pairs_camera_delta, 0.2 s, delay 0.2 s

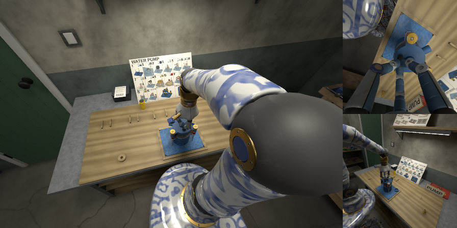R 64 51 623, 0 63 78, -23 -76 61, 0, tips 0 -7 147, 6 4 147, -7 4 147. Base. Camera 705, 0 -64 -77

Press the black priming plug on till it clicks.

position x=+0 y=+11 z=+14 thumb thumb_x=+0 thumb_y=+5 thumb_z=-2 index index_x=-6 index_y=-4 index_z=-3 middle middle_x=+5 middle_y=-4 middle_z=-3 | base forward=+0 left=+0 turn_left=+0.0
